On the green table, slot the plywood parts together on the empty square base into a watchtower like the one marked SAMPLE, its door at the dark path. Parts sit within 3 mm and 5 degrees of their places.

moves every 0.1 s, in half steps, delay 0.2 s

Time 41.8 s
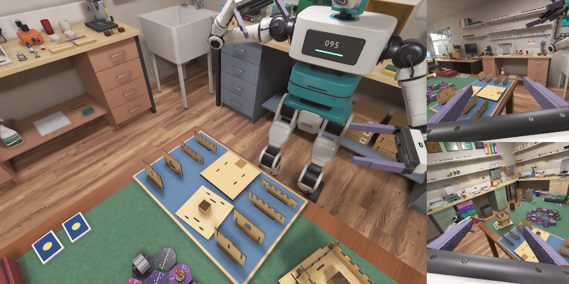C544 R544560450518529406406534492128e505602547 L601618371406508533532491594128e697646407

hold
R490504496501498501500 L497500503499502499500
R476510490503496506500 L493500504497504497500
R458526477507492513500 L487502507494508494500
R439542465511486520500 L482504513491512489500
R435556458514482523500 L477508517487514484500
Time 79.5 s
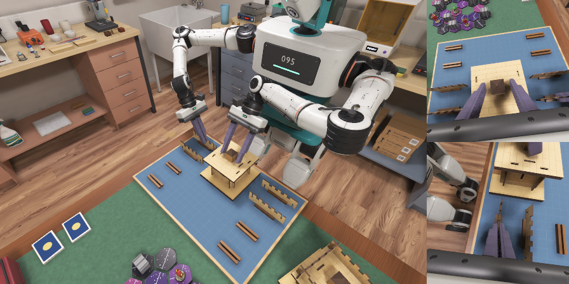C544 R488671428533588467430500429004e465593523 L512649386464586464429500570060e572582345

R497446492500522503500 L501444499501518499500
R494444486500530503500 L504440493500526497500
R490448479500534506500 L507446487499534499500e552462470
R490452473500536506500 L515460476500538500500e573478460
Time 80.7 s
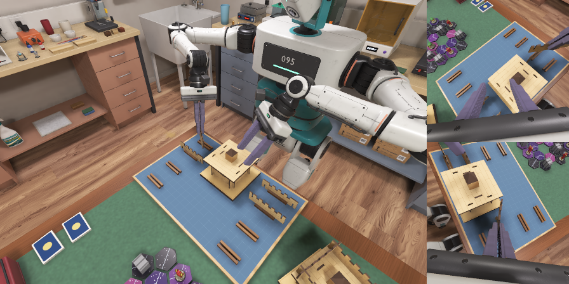C544 R485642411496590457401490489004e459585508 L522634370450586493488501599060e617579328

R517476458500538506500e491478401 L527532462500536497500
R523480460500538506500 L528532463499538499500
R530482465500538506500 L527532465500538500500
R537490472500536506500 L527536465500538500500
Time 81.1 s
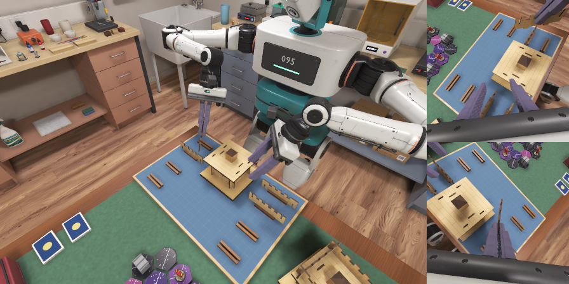C544 R488636401480589460403486517004e457581486 L528641362451587508516500599060e633584329

R541498479499536507500 L525538466499538499500
R544510487499538507500e532482400 L525538469499538499500
R544520493500538506500e539468407 L525540469499538499500e508512503
R535530498501536504500e542462421 L525542472499536499500
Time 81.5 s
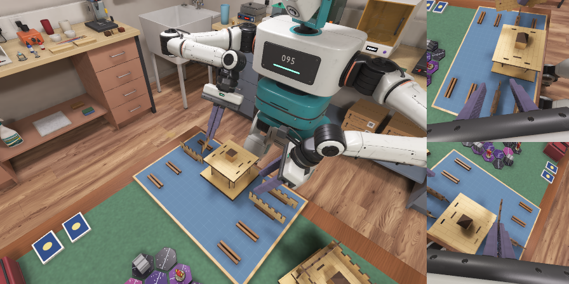C544 R496635396465588468412481544004e463578462 L534649354456587522544500590060e639588330

R525538503500534503500e538468436 L521542476500534500500
R513536504500526503500e528482458 L514538486500528500500
R503526503500514503500e518490476 L507526493497518500500
R500514503500506500500 L501512499497510500500
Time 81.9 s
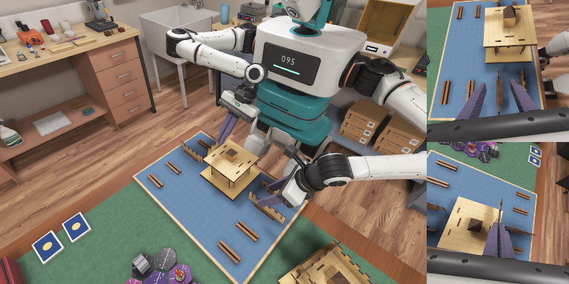C544 R503643395453586480429477567004e471571448 L540659348464587533568500574060e638590330

L499502499
L500500500500500500500
hold
L501500499500500500465
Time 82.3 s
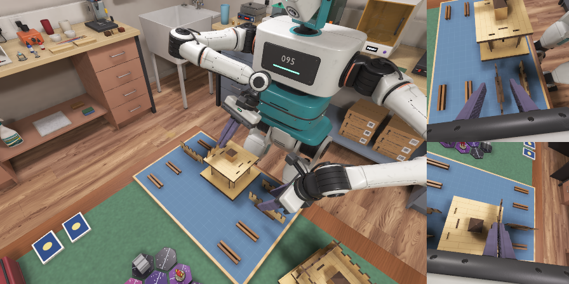C544 R503644396453586481431477569004e472571447 L540661348466587534571500571060e637591330

R500508500 L500502500
R500514500 L500506500
R500514500 L500510500
R500510500 L500514500
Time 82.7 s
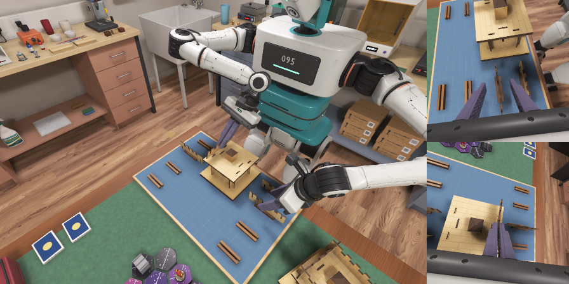C544 R503646396453586481431477568004e472572446 L540661348466587534571500571060e637591330

R503506497 L500520500
R506504494497500497500 L500522500501498499500
R503504497490500490500 L501522499
R499502501483500483500 L500522500
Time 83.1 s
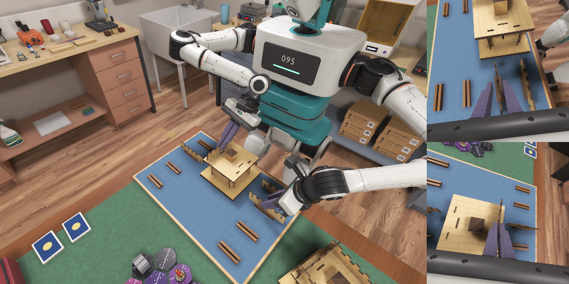C544 R504647395454586480431479569004e472573446 L540666348466587535570499571025e637592330

R496502504479500479500 L500520500
R494502506482500479500 L499518499
R494500506489500486500 L500512500
R496502504 L500506500
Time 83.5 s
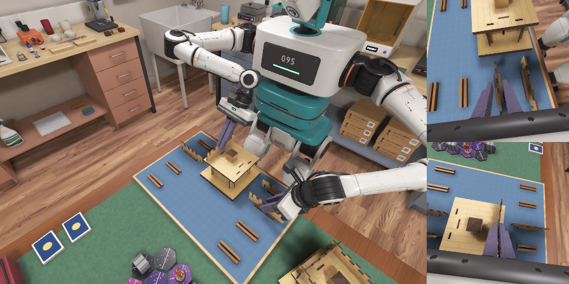C544 R502648396467589467429499570004e464576459 L540670348466587535570499571025e636594330

R499504501
R500506500 L500502500
R501506499
hold
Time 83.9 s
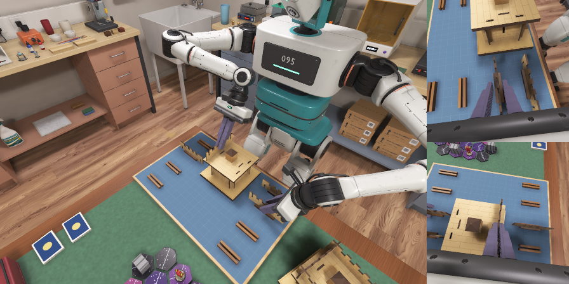C544 R502648396467588467429500570004e463577461 L540671348466587534570499571025e636594330

hold
R500502500500500500521 L500500500500500500475
hold
hold
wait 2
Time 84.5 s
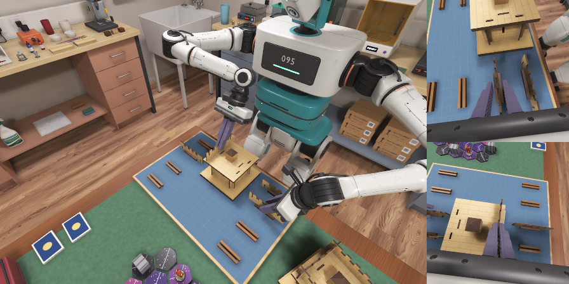C544 R502648396467588467429500571004e463577461 L540671348466587534570499571011e636595330

hold
hold
hold
R500490500 L500490500
R500478500500498500500 L500476500
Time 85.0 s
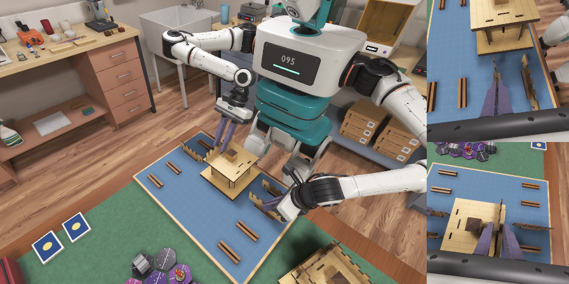C544 R502649396467588467429500571025e463577461 L540671348466587534570499571004e636594330

R500460500500490500500 L499460499497490500500
R496450499500482500500e493464533 L496452499496478499500
R487454499500474500500e486472551 L494450500494470500500
R476466499500466500500e483488568 L494456503494466500500
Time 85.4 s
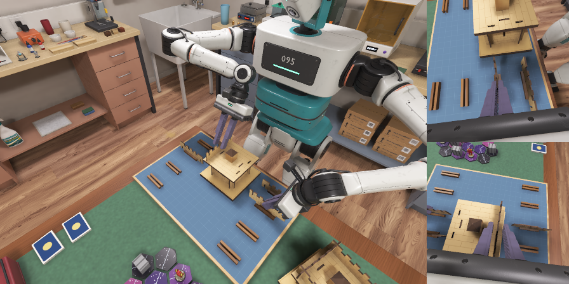C544 R502641396470588464424500565025e462572465 L540663348463588530564501577004e639591330

R466482500500464500500 L490460507496464501500
R462492502500464500500 L489462511496464501500
R460502506500462500500 L486462514494464500500
R460510509500462500500 L486466517494464500500
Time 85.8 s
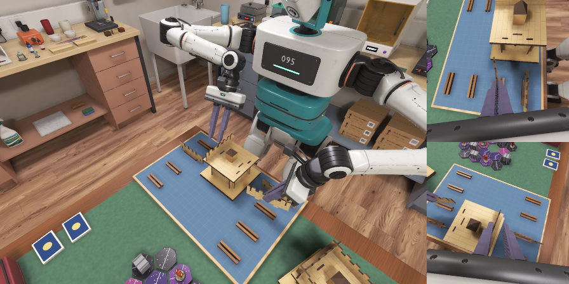C544 R495636396480588458410500543025e459572481 L538654349457589515541505591004e642588331

R463518511500464500500 L483472523494462500500e472480492
R466520511497462500500 L483474525494462500500e455482492
R468522516500462500500 L483478528496462499500
R469524517500464500500 L482484530496464499500
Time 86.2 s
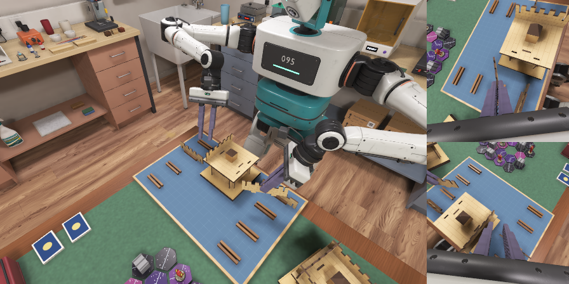C544 R488638398492588454402501519025e458576497 L535647353455589500517509598004e635584329

R472526517499462501500 L482488530494464500500
R475528520499462501500 L480490531494462500500
R476528521500462500500 L482490533494462500500
R477530523500462500500 L482492533494462500500
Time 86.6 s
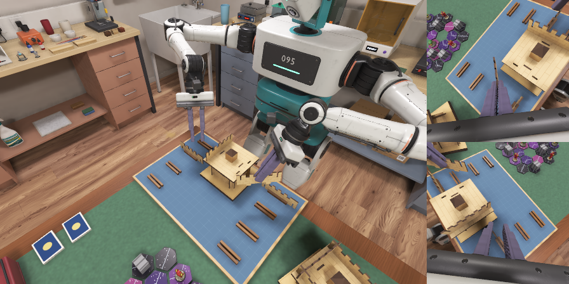C544 R481645403507588453401500487025e459581508 L530644361458589482486514598004e619583328

R482532524500462500500 L482496533493462501500
R483532525500464500500 L483498534494462500500e395488529
R485534524499464501500 L483498534494464500500e403490533
R489536525499462501500 L485500533494464500500e407498540
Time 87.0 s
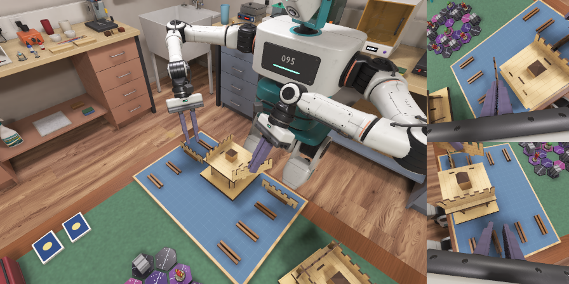C544 R476651408520588456409501459025e460584512 L526642368465587466458518589004e596581332

R490538524500462500500 L486504534494464500500e411484547
R494538520500464500500 L486506534494466500500e418460554
R499532513500472500500 L489508523496474499500e444466543
R500520506500482503500 L494508511497484500500e469484526
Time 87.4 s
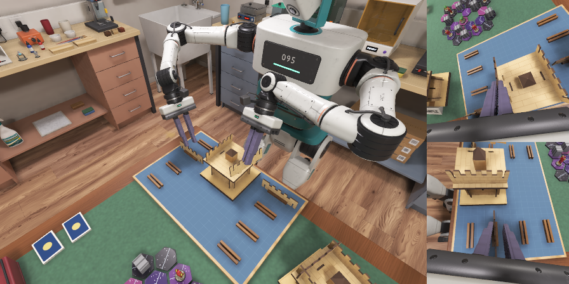C544 R474660413532587463424501435025e460587511 L523643375476585454436522574004e576576342

R501510501 Le490496507
R501502501500498500500 L501502501501498501500
hold
hold
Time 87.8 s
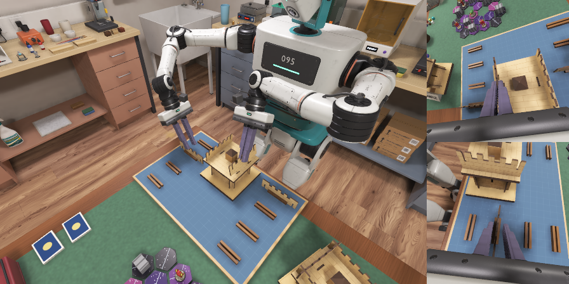C544 R474663414534587466429500429025e460588510 L522644377480585451431523568004e572574345

R497502500 L499508499e499492504
R497506500 L499516499e499486504
R500510500 L499514499501502499500e499490504
R500514500 L499508501e500492500
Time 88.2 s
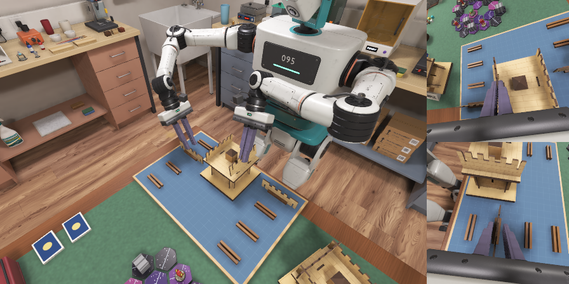C544 R474663414534587466429500429025e460589510 L522646377480585451431523568004e572573346

R500518500501500501500 L497506503e497496503
R500522500 L494506506501500501500e496498504
R500522500 L497504503509500508500
R500520500 L501502499517500517500
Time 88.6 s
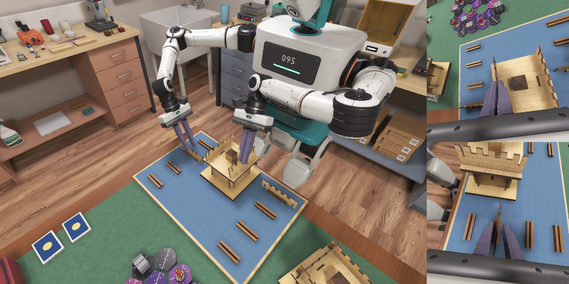C544 R474666414534588466429500429025e460590509 L522647377480585452431522569004e571572346

R500518500 L504504496524500521500
R500516500 L506504494523500520500
R500510500 L506502494511500511500
R500506500 L506500494
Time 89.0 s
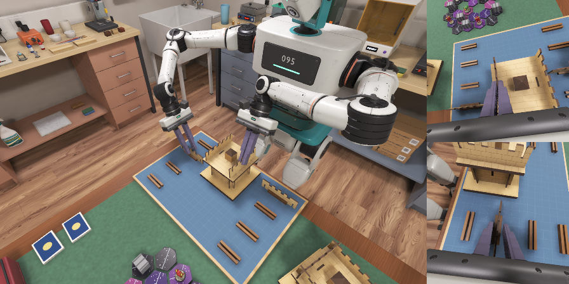C544 R474671414534588466429500429025e460591508 L522648376469588463429505571004e584574338

L501504499
L500508500
hold
hold
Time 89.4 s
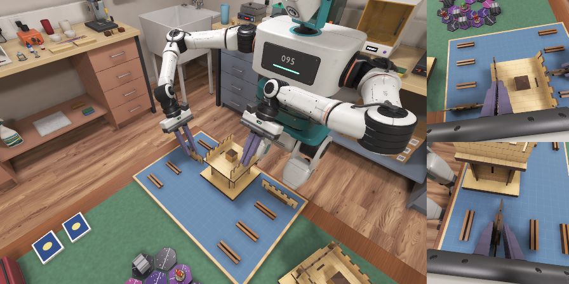C544 R474672414534588466429500429025e460591508 L523648376466587465429500571004e585575337

R499500499500500500475 L500504500501500499521
hold
hold
hold
hold
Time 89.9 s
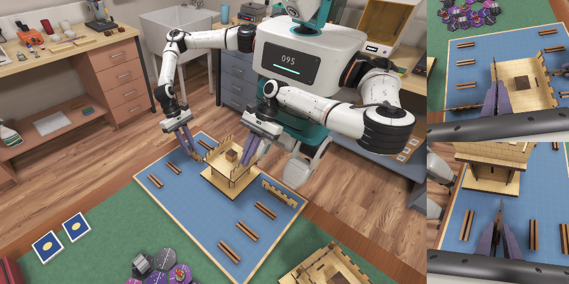C544 R474672414534588466429500429004e460591508 L523648376466587465429500571013e585575337

L500500500
hold
hold
R500496500 L500490500
R500490500 L500476500500502500500
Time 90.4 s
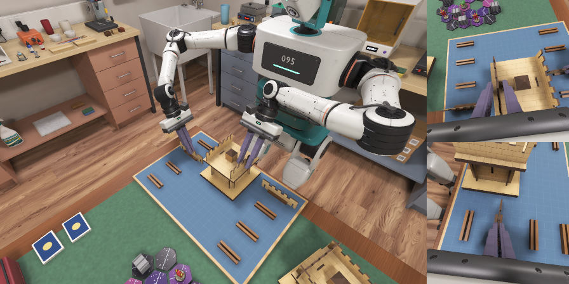C544 R474672414534588466429500429004e460591508 L523649376466588466429500571025e585575337

R499480501 L499460499500510500500
R500468500 L499450496500518500500
R501448499e500476508 L497454486500526500500
R503432497 L499466473500534500500
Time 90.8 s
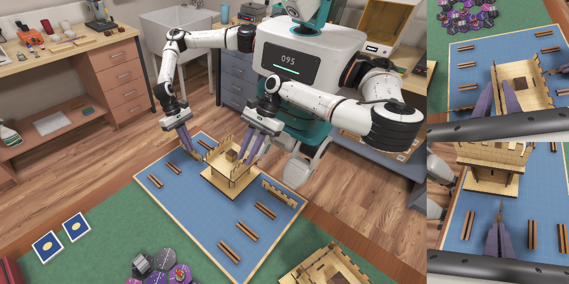C544 R474666414534588466429500429004e460590509 L522639375463588469436500577025e589571335

R506426494 L501482465500538500500
R508424491 L508496460500538500500
R511426486 L513506462500536500500
R518428479 L518514465500536500500
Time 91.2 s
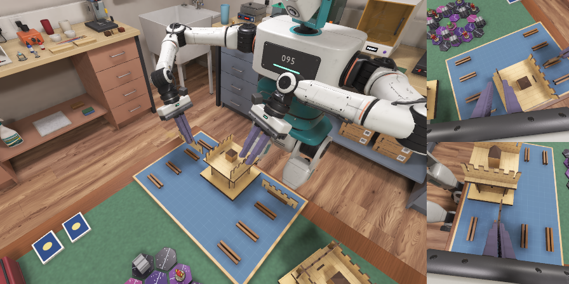C544 R475649412533588466429500429004e460584510 L523636367456588481461500592025e606571330

R523432472 L524520470500538500500
R527438465 L528524474500538500500e581514498
R534448457e494470458 L531526480500538500500
R538456450e494474449 L534526486500536500500
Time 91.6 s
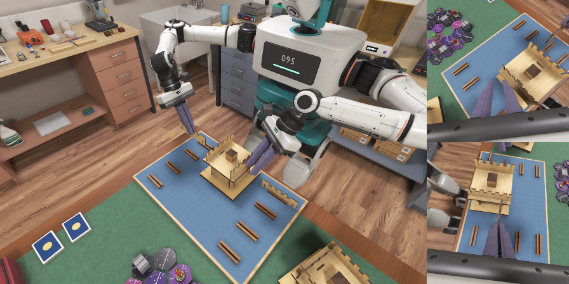C544 R481635405534588466429500429004e459580504 L529641361452588494488500599025e624575328

R542468443e496480442 L538528490499536499500
R545480440 L538528493499538499500
R547490439 L538530496501538499500
R547498439 L540530500501538499500
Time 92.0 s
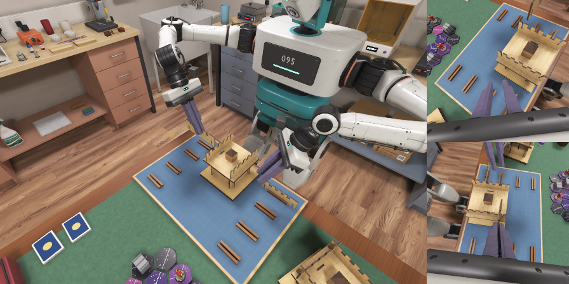C544 R490629393534588467429500429004e458575491 L537647359453588507517501599025e638579330

R547506439 L540528503500538500500
R547514442 L541530504499538499500
R538522450 L540530506499536499500
R528524463 L538532510500536500500
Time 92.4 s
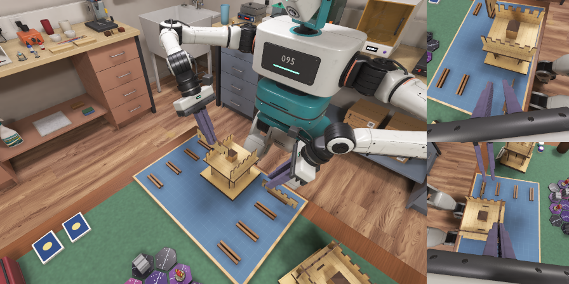C544 R500630381534588467429500429004e459574477 L545653359457588519541500591025e647583332

R514520480 L535534510500538500500
R506516494 L533534510499536499500
L521528507499528499500
R500502500 L510520504500518500500
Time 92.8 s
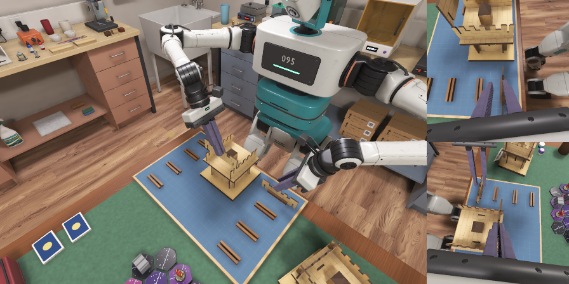C544 R504635376534588466429500429004e460576471 L553660362464588530564500577025e650585334

L506512503
R500500500 L500504500500502500500
hold
hold
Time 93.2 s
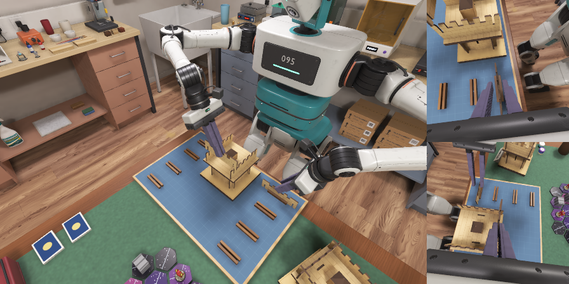C544 R504635376534588466429500429004e460576471 L554663362466588533570500571025e650586333

R500508500 L500502500
R501516501 L500504500
R501520501 L500510500
R500522500e500502500 L500514500
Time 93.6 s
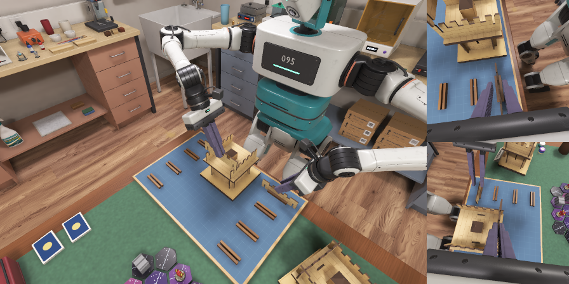C544 R504637376534588466429500429004e460577471 L554663362466588533571500571025e650586333

R500524500 L500516500500500497500
R500522500 L501518499
R500520500 L501520499
R500518500 L500522500
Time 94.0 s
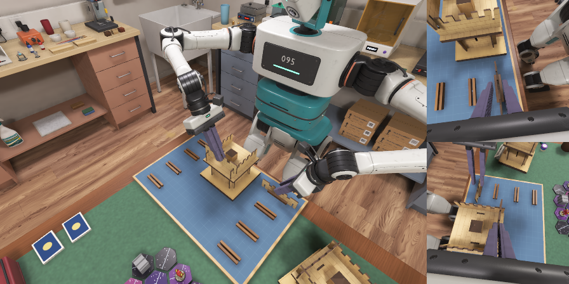C544 R504642376534588466429500429004e460578471 L554667362467589533571499571025e648587333

R499520501 L500520500
R499520501 L500514500e496500499
R500518500 L500508500e496496499
R500514500 L500506500
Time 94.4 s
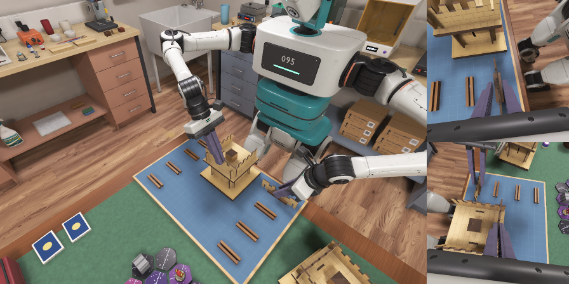C544 R504646376534588466429500429004e460580471 L554671362467589533571499571025e647588333

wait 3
R500504500500500500521 L499500499500500500475
hold
hold
L500500500
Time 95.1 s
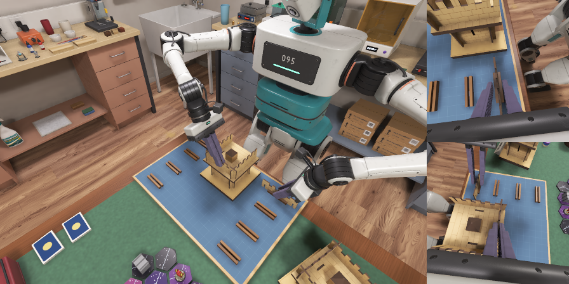C544 R504647376534588466429500429004e460581471 L554672362467589533571500571025e647588333

hold
hold
hold
hold
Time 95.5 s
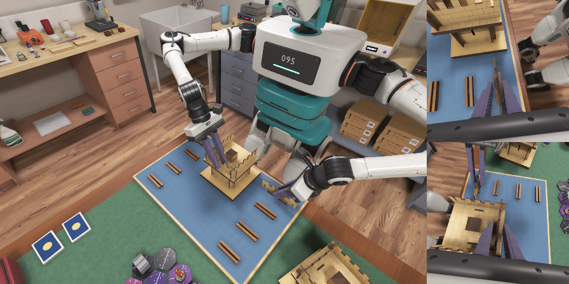C544 R504648376534588466429500429025e460581471 L554672362467589533571500571004e647588333

hold
hold
R500494500 L500490500
R500488500 L500476500
R500476500 L499452501
